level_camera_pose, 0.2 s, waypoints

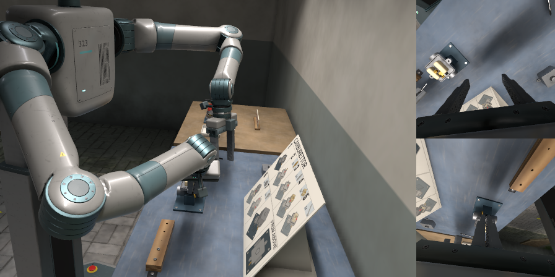R -12 555 957, -5 78 63, -100 0 -8, 4. L 89 536 1129, 10 99 -8, 58 0 82, 87. Base. Camera 660, 2 37 93, 100 -6 0
R497639489495578563400500492004 L522634532510599492558500582087 B500500500

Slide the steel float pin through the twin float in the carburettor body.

R499643494506571570400500508000 L537635544506600492579500561087
